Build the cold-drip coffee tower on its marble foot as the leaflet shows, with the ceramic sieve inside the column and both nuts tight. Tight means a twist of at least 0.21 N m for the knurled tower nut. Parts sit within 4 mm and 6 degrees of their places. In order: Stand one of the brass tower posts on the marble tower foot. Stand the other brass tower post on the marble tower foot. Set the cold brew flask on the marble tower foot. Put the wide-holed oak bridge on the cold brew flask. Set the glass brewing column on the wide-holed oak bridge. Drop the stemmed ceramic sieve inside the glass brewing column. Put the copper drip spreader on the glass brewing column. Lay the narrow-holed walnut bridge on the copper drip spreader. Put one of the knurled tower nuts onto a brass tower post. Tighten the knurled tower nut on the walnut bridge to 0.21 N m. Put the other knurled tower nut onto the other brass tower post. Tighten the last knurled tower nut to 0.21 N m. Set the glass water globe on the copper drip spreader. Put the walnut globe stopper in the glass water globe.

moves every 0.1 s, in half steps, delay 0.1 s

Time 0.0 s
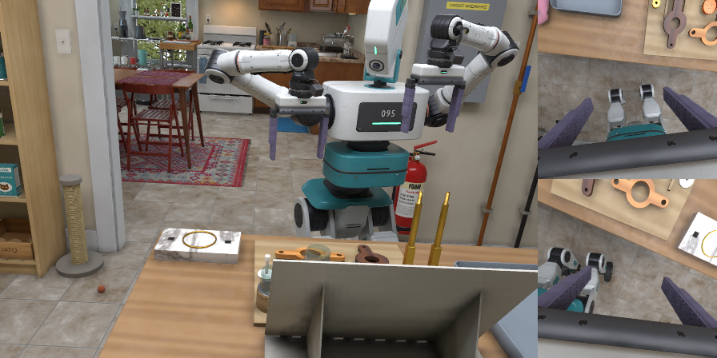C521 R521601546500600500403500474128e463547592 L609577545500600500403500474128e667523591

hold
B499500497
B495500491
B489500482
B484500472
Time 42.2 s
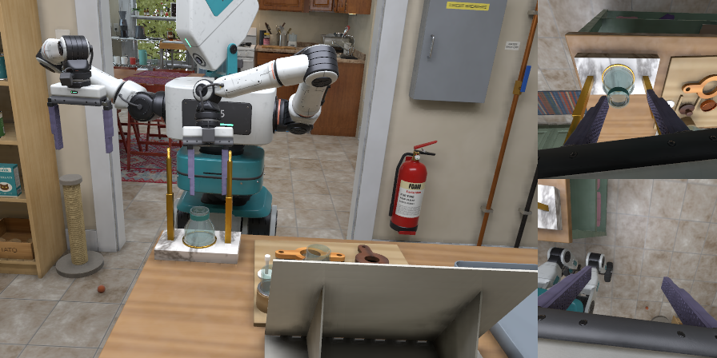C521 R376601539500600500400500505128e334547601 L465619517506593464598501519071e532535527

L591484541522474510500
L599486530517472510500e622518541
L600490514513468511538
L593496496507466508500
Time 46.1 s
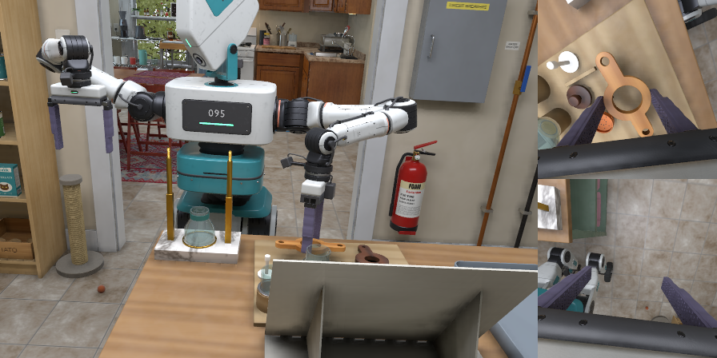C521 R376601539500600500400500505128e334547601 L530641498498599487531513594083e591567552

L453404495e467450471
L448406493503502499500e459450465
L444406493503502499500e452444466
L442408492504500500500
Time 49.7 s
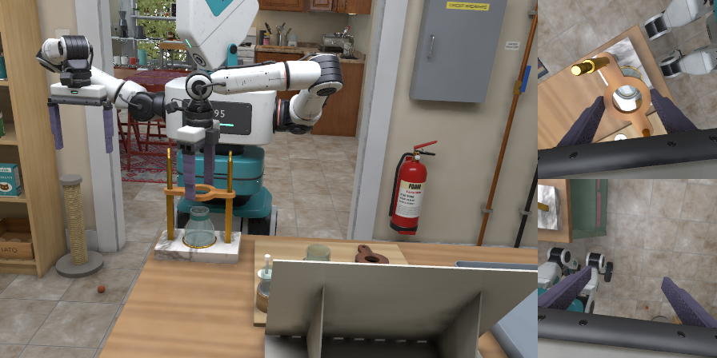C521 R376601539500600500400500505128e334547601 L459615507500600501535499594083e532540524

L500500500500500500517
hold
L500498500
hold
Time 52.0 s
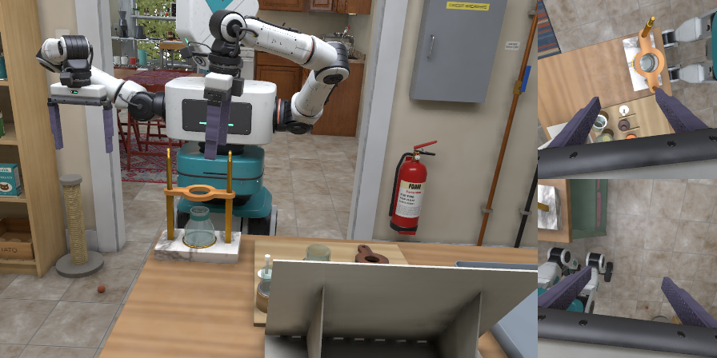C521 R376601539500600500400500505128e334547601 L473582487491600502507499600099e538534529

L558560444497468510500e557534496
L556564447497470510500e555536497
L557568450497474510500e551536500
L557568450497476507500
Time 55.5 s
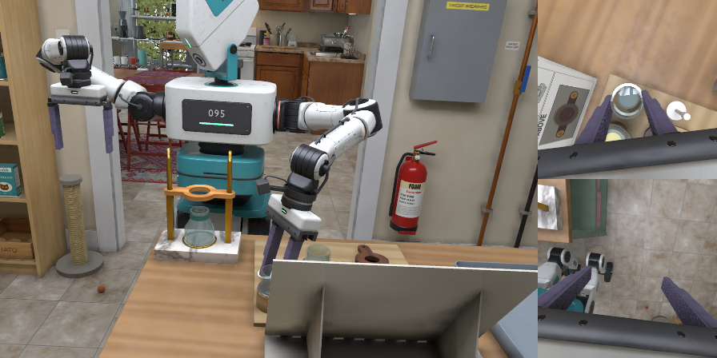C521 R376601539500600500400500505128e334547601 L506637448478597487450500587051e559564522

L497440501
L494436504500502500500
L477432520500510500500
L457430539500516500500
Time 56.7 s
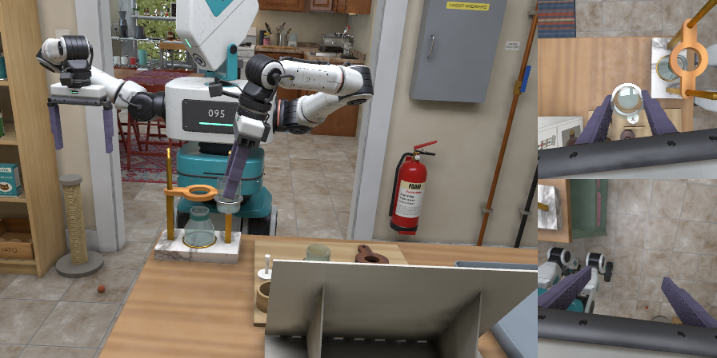C521 R376601539500600500400500505128e334547601 L478598476475597497489500599051e552545526

L439474586502532501500e486480507
L442484590502530501500e487484505
L445492591501528503500e488488503
L450502587501526503500e488492501
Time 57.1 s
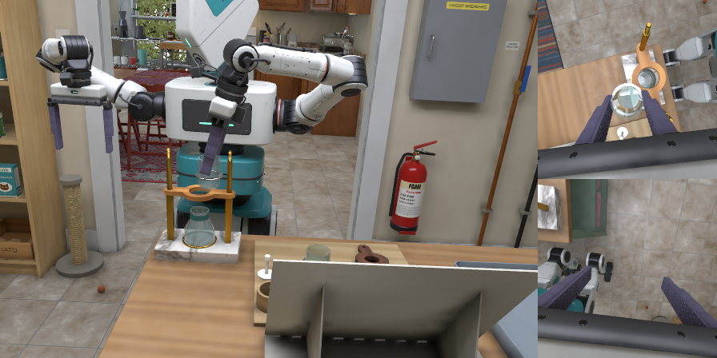C521 R376601539500600500400500505128e334547600 L465593495474597503513500599051e548540528

L464514565502520501500
L480522537502514501500
L493518514
hold
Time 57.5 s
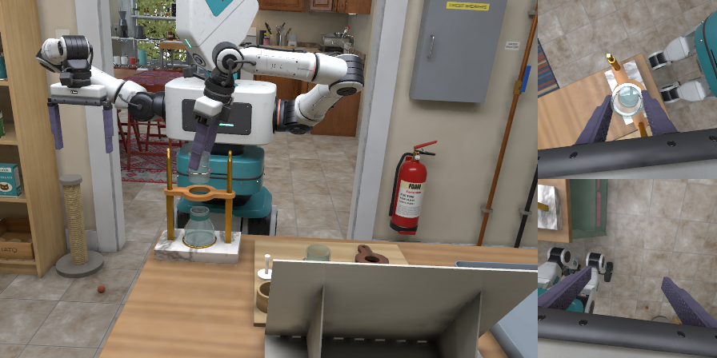C521 R376601539500600500400500505128e334547601 L458596508475596507526500597051e546540527

hold
L500498500
L500500500
L500508500
L500516500
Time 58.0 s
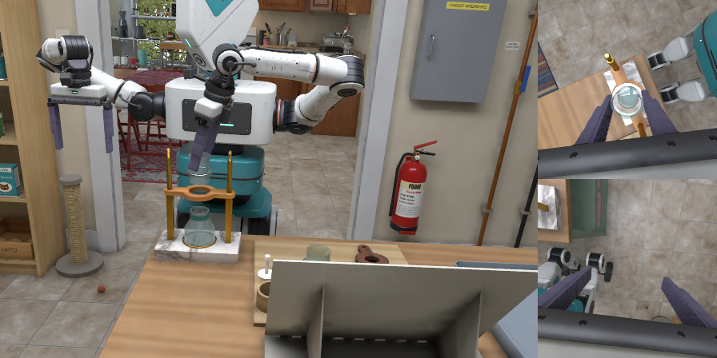C521 R376601539500600500400500505128e334547601 L458597508474596508526499597051e547540527

L500520500
L500522500
L502528501
L501536498e502508496
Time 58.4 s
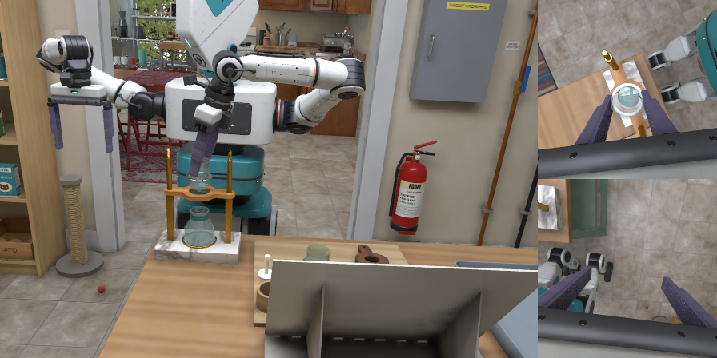C521 R376601539500600500400500505128e334547601 L458601508474596507526499597051e547542526

L500536500
L499530502
L500518500
hold
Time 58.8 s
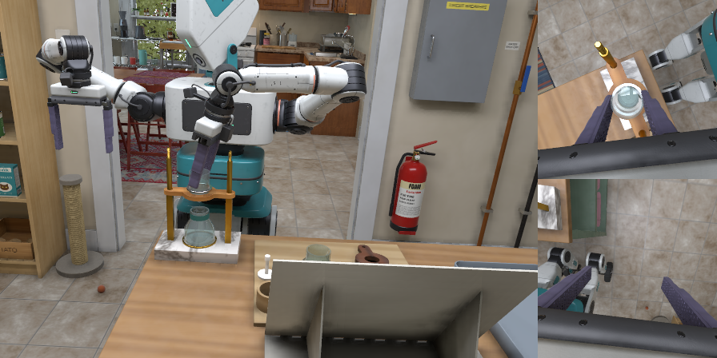C521 R376601539500600500400500505128e334547601 L458609508474596507526499597051e548544525

hold
L500500500500500500519
hold
hold
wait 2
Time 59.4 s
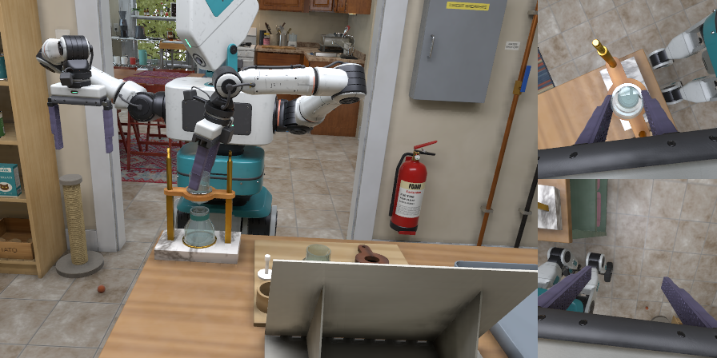C521 R376601539500600500400500505128e334547601 L458609508475596507526500597059e548544525

hold
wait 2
L505480498
L511460496
L513450491500498500500
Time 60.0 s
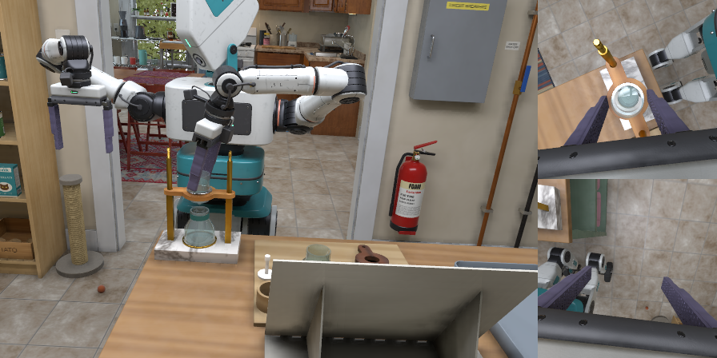C521 R376601539500600500400500505128e334547601 L459606507474596507526500597070e548543526

L512450479500496500500e502484510
L513456451499490497500e489486504
L517470422499486493470e473492496
L538494416498486486500e474496494
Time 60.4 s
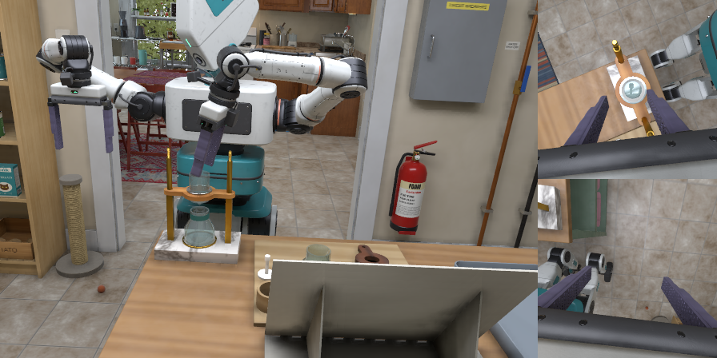C521 R376601539500600500400500505128e334547601 L462596502474596506522500598070e548541527

L558514426496488480500e485500495
L571534443496488480500e504506497
L580550458495490482500e522512500
L581560470496490485500e535518501
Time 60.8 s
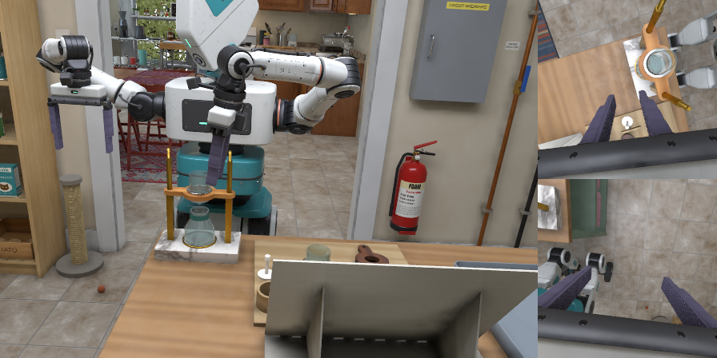C521 R376601539500600500400500505128e334547601 L475600484488599502511499599040e546542525

L577562477499490488500e539522503
L573566482499492493500e542524505
L571568485498492495500
L569570486500492496500
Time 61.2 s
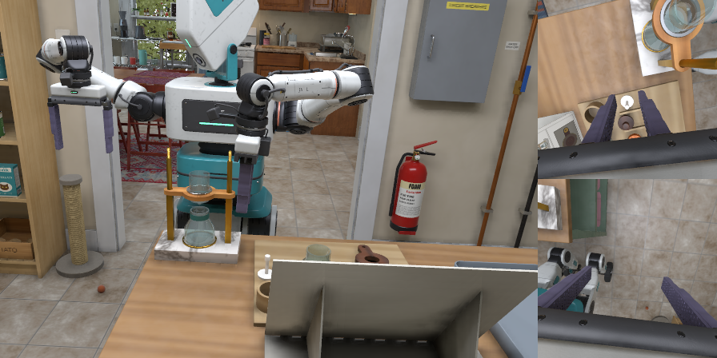C521 R376601539500600500400500505128e334547601 L490613480494600500505500600040e553546526

L561568485501494494500
L541558489499496493500
L522544495499498493500e504510497
L510522498e498502499
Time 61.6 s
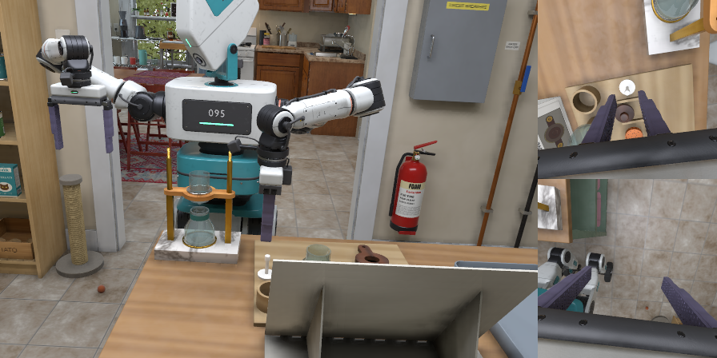C521 R376601539500600500400500505128e334547601 L503627477499600500500500600040e560553526

L502506501e498500499
hold
hold
L500514500
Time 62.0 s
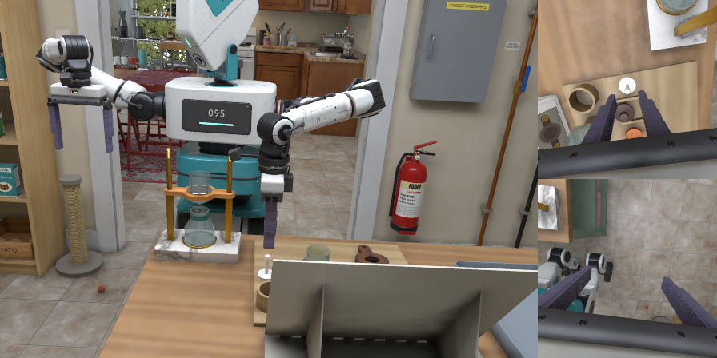C521 R376601539500600500400500505128e334547601 L504630476500600500500500600040e560553526

L498528499
L498536499
L500538500
L500536500
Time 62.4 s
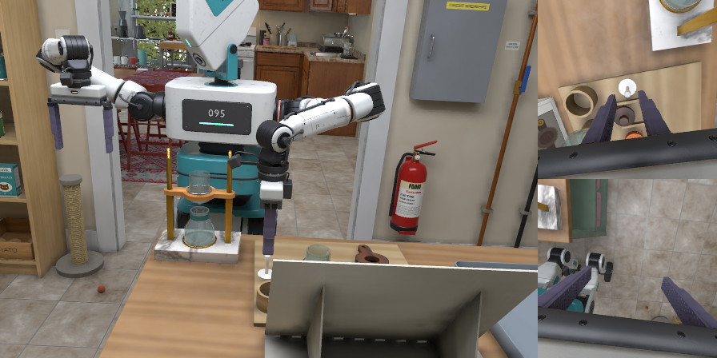C521 R376601539500600500400500505128e334547601 L504635476500600500500500600040e560556525

L500528500
L499516502
hold
hold
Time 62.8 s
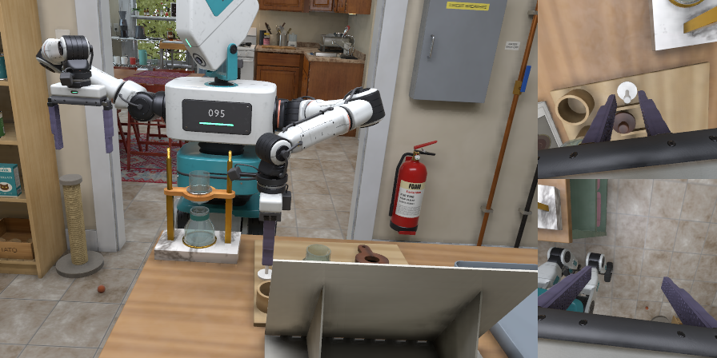C521 R376601539500600500400500505128e334547601 L504641477500600500500500600040e560559524

L501498498500500500467
L501500498
hold
hold
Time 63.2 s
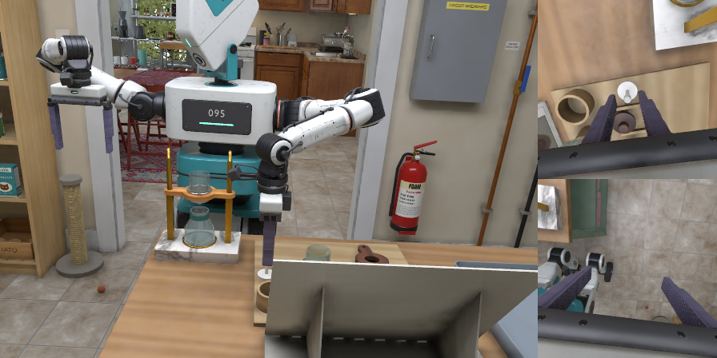C521 R376601539500600500400500505128e334547601 L504641476500600500500500600040e560559524

hold
hold
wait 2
L499480502e496486503
L496456503e497474507
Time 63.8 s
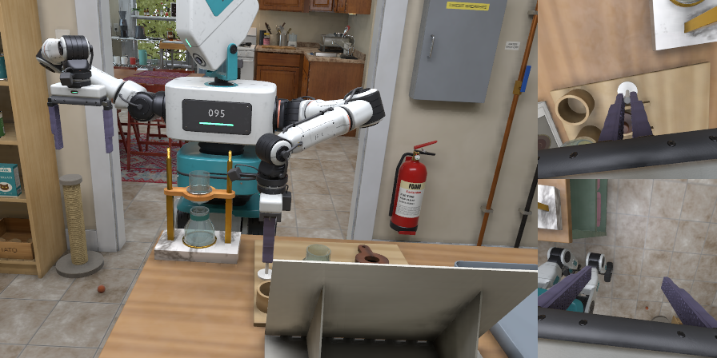C521 R376601539500600500400500505128e334547601 L504641476500600500500500600012e560557524

L482434509500504500500e492470507
L468420516502506501500e486466507
L459414520500508500500e477460507
L454410522500508500500e472458507
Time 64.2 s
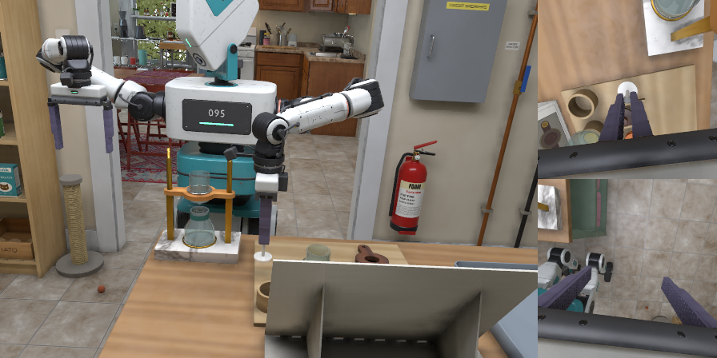C521 R376601539500600500400500505128e334546601 L500628478500600500502500600012e558552526

L454410522502508501500e467460504
L451412523502508501500
L449414524500510500500
L448416526500510500500
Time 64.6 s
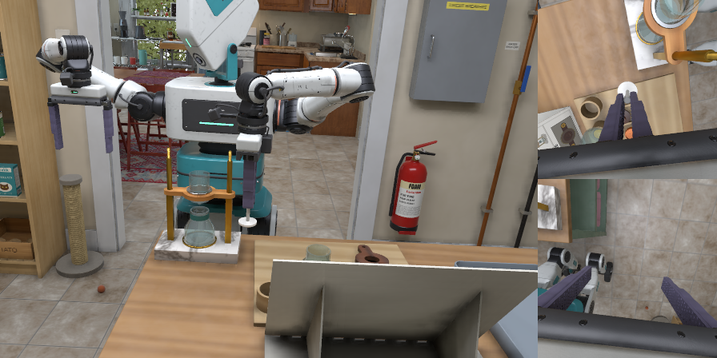C521 R376601539500600500400500505128e334546600 L490608484500600500509500600012e551543527

L444418529500510500500e452462508
L440424533500510500500e448462511
L435436544500510500500e450466512
L432450554500510500500e452470512
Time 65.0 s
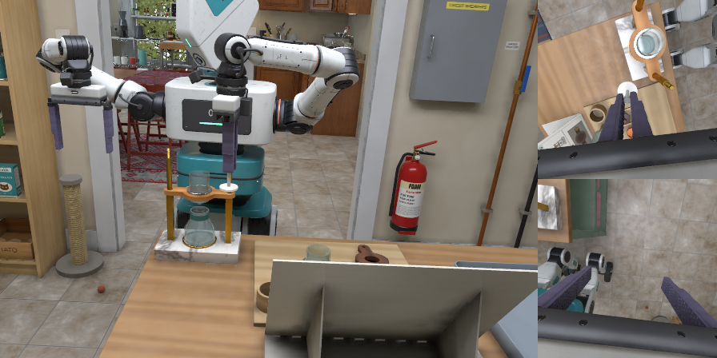C521 R376601539500600500400500505128e334546600 L478590490500600500517500599012e541535529

L430472562500508500500e457476511
L434496564502506501500e465484508
L454516549501506503500
L478526527501506503500
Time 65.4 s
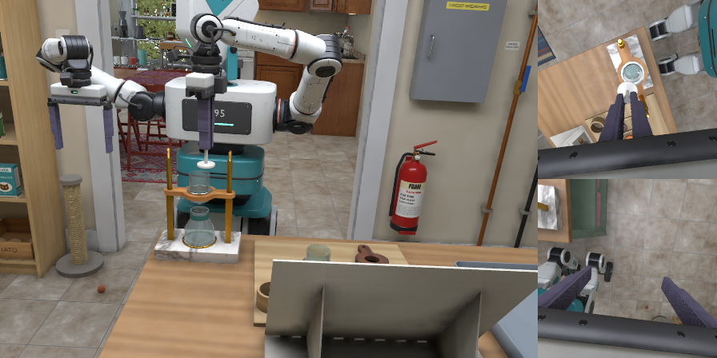C521 R376601539500600500400500505128e334546600 L461584505500600500524500597012e531529531

L492520512502504501500
hold
hold
hold
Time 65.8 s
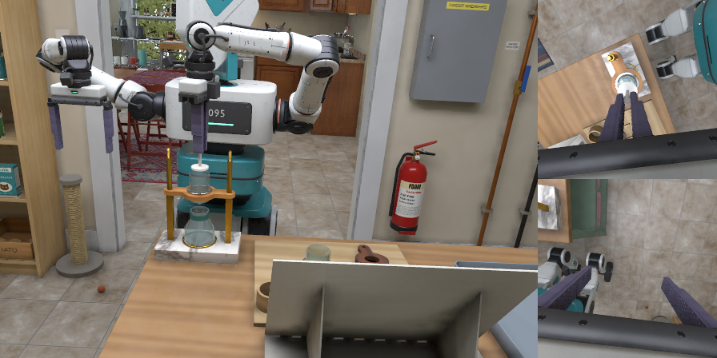C521 R376601539500600500400500505128e334547600 L460587508500600500526500597012e530530531

L501510498
L499520497498500499500
L498528499
L500536500
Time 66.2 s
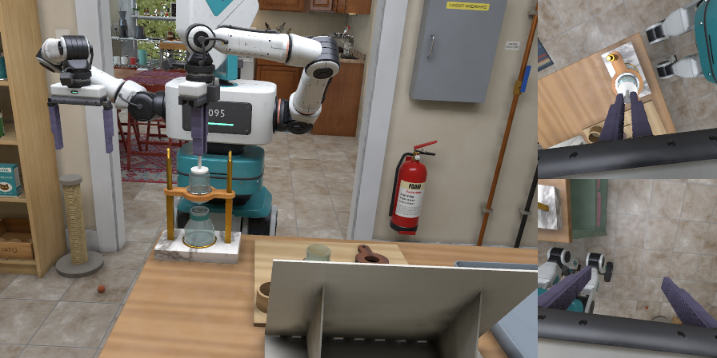C521 R376601539500600500400500505128e334547601 L460589507500600500526500597012e531531530

L500550500e508512493
L500562500e507516490
L500560500e508518488
L502548501e505514489
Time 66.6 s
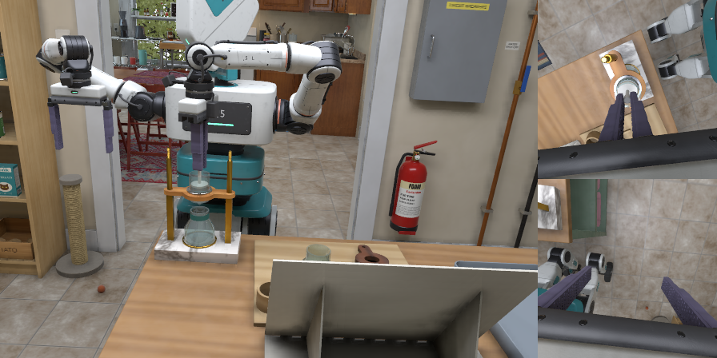C521 R376601539500600500400500505128e334547601 L459602507500600500526500597012e532535527

L502526501
hold
hold
hold
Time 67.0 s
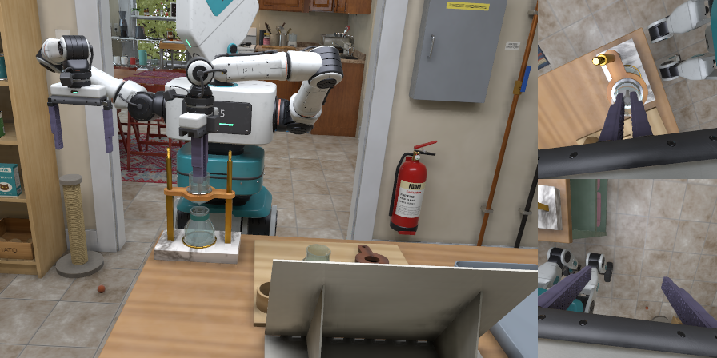C521 R376601539500600500400500505128e334547601 L460607508500600500526500597012e532536526

L498500499500500500510
L498498499500500500504
hold
hold
hold
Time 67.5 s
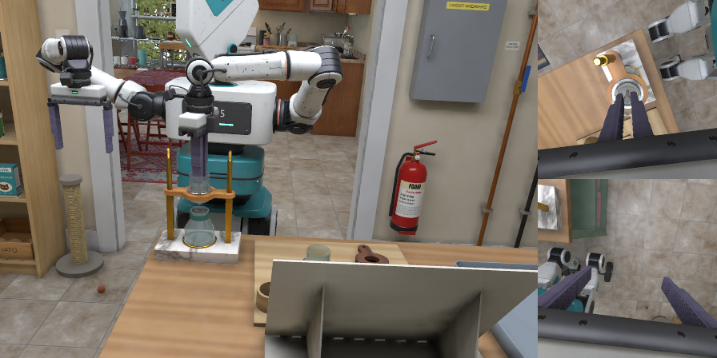C521 R376601539500600500400500505128e334547601 L459607507500600500526500597016e532536526

hold
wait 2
L500480500
L504458497
L512450484499494497500
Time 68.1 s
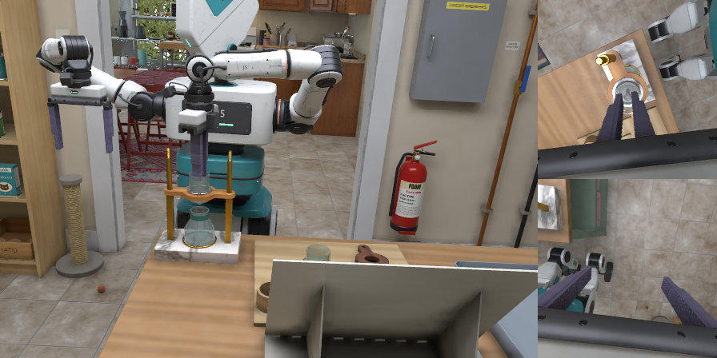C521 R376601539500600500400500505128e334547601 L460603507500600500526500597016e532535527

L526454468499486493500
L551472449498478490500e505490509
L570490436498470490500e520498505
L585506439499468493500e537508502
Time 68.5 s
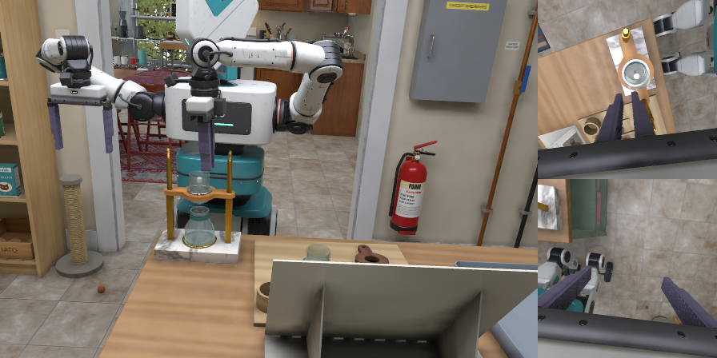C521 R376601539500600500400500505128e334547601 L470595497506600499510500600016e534533529

L591518448500470496540e550514502
L593526458500474500540e562516505
L593534467500476500540e567520508
L594540476500478500540e570524511
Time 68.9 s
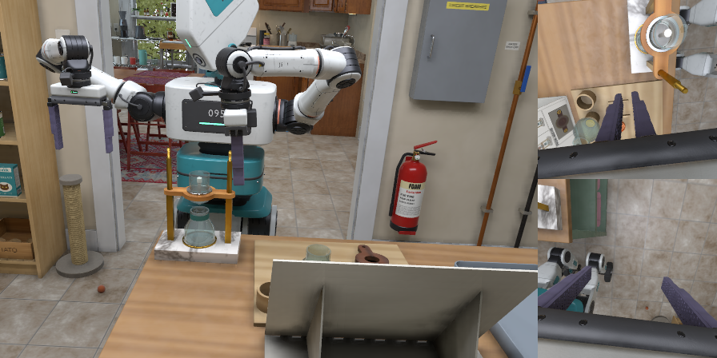C521 R376601539500600500400500505128e334547601 L490601487507600501489500599039e547537529

L594546480499480502539e572526517
L591550486498482504500e572528521
L590552488498482504500e569532522
L587554489498484504500e564534524
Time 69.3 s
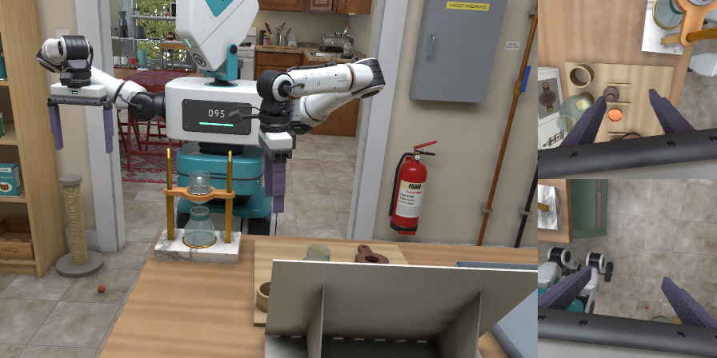C521 R376601539500600500400500505128e334547601 L508610483504600501476500597078e559542532

L586556488498484504500e558534523
L584560487498482504500e551536522
L582562486499480502500e545536522
L579564482499480502500e536536517
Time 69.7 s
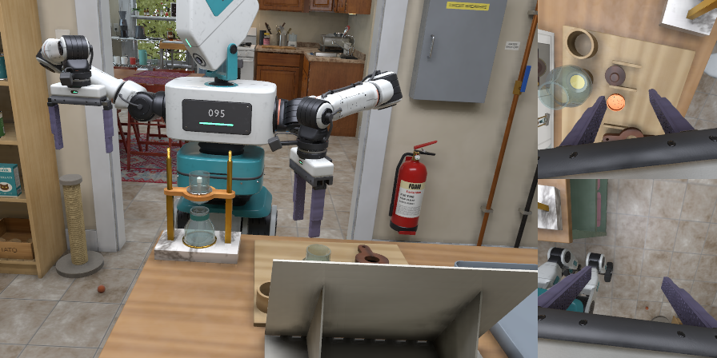C521 R376601539500600500400500505128e334547601 L527623480501600500463500593078e573549537

L573564477499480502500
L551558482498486499500
L526546488498492499500
L509524495498496499500
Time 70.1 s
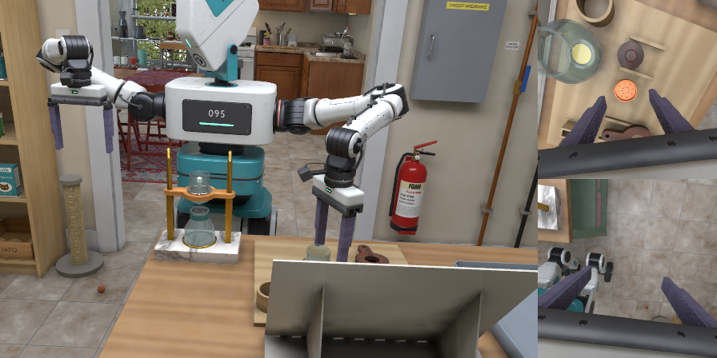C521 R376601539500600500400500505128e334547601 L541638476500600500451500587078e579558539

L503506499500498500500
hold
hold
hold
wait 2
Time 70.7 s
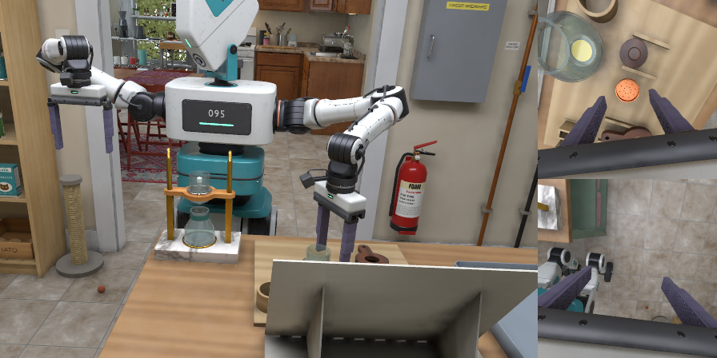C521 R376601539500600500400500505128e334547601 L541638476500600500450500587078e579559539

L498500499
hold
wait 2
L500514500
L499530502
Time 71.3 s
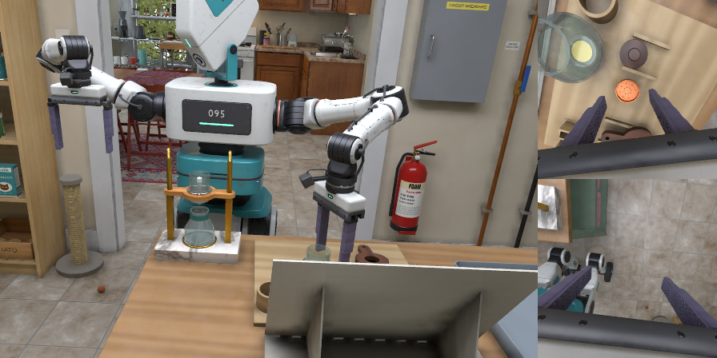C521 R376601539500600500400500505128e334547601 L541638476500600500450500587078e579559539

L499540502
L500542500
L500538500
L500532500e503520495
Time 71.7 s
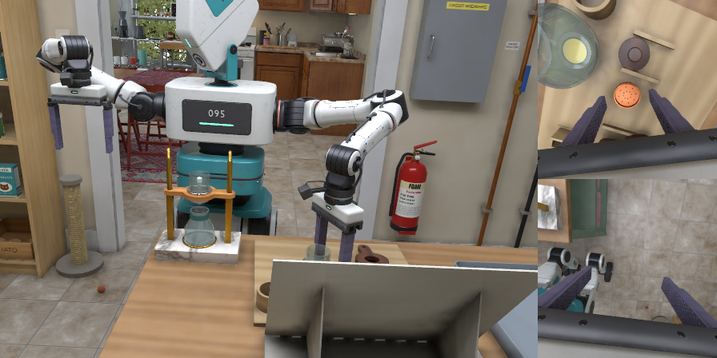C521 R376601539500600500400500505128e334547601 L541646476500600500450500587078e579562538

L500518500e504516497
hold
hold
L500500500500500500467
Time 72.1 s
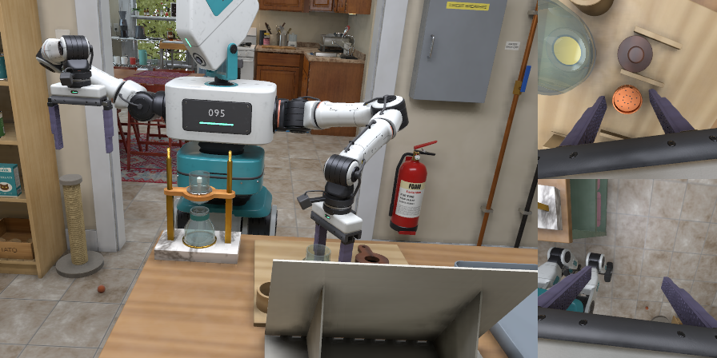C521 R376601539500600500400500505128e334547600 L541651476500600500450500587078e580565537

hold
L500502500
hold
hold
hold
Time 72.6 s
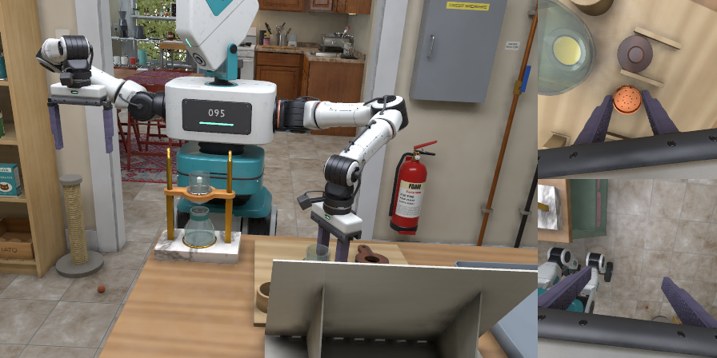C521 R376601539500600500400500505128e334547600 L541651476500600500450500587052e580565537

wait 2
L500478500500500500490
L495456502500504500500
L472440507500510500500
L447430513500514500500
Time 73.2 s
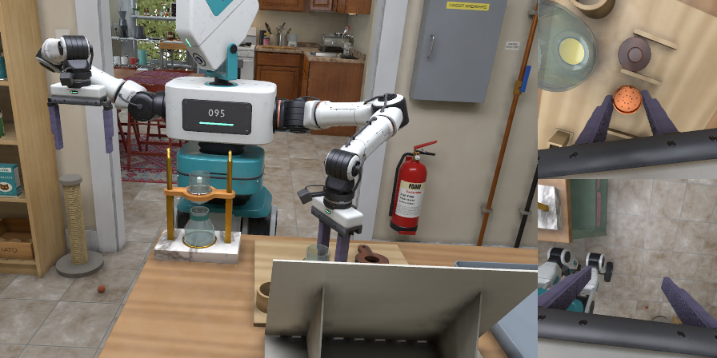C521 R376601539500600500400500505128e334546600 L540645476500600500452500588052e579562538

L430426513500514500500e471460486
L421426511500512500500
L421426509500508500500
L420428506502508501500
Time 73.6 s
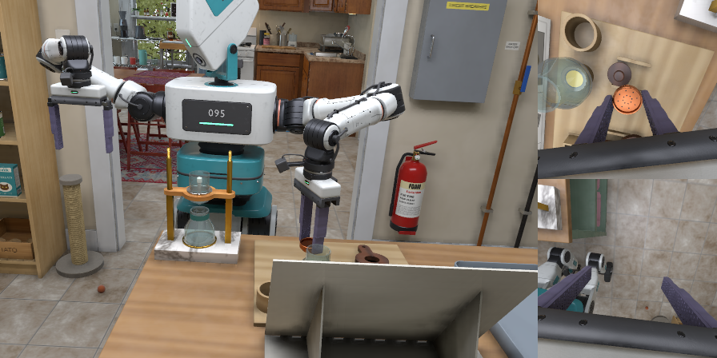C521 R376601539500600500400500505128e334547601 L526630479500600499460501592052e575555536

L417430507502510501500
L415432506500510500500e441460479
L414434508500510500500e438458481
L413434510500512500500e437464483
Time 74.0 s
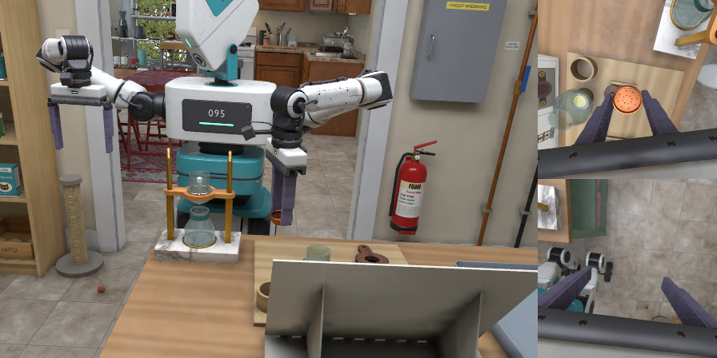C521 R376601539500600500400500505128e334547600 L508615480500600500467500594052e563547531

L413438514500514500500e436468485
L411442519499514502500e434470489
L409446528499514502500e435472493
L410452535500514500500e436474496
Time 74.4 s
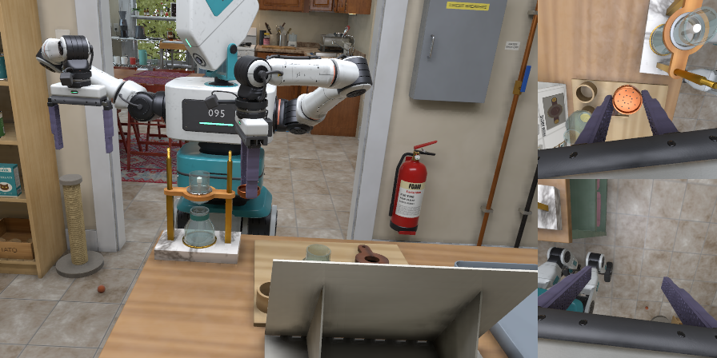C521 R376601539500600500400500505128e334547600 L488601484500600500476500597052e549540528

L411462546502516501500e441476498
L414474559502518501500e447478504
L424490570499518502500
L437504576499516502500
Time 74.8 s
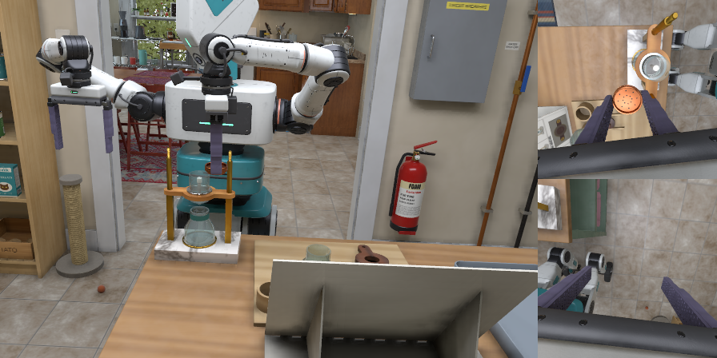C521 R376601539500600500400500505128e334546600 L469592494501600500489500599052e535534528

L459518558502514501500
L479528534502510501500
L493522514502506501500
hold
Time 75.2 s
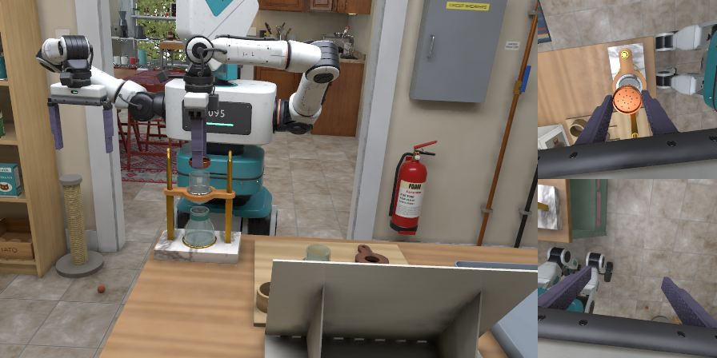C521 R376601539500600500400500505128e334547601 L459595507500600500499500600052e531533528

L500500500
hold
L500502500
L502510501
L502520501e503502499
